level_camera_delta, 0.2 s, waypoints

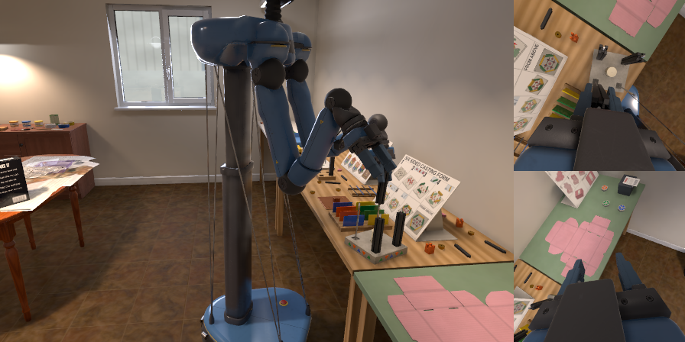R 331 267 829, 47 71 -53, -75 0 -66, 60. L 513 444 1256, 14 94 -31, -90 -1 -44, 28. Base. Camera 1523, 0 31 95, 100 -1 0

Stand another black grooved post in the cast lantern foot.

R499499501500500500500 L500503500499500499484 B500500500
